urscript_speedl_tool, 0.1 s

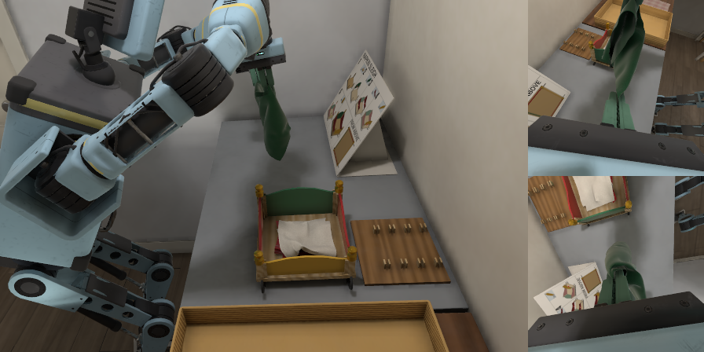R -16 418 960, 13 99 0, -99 13 2, 2. L -46 471 1100, 18 68 -71, -98 8 -17, 2. Base. Camera 1527, -4 58 81, 100 7 0

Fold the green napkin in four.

speedl(in_tool([0.006, 0.000, 0.006, 0.00, 0.00, 0.00]), a=5) # right
rq_move(244) # right
speedl(in_tool([0.041, -0.008, -0.067, -0.01, -0.46, 0.16]), a=5) # left
rq_move(255) # left
set_base([0.000, 0.000, 0.00])
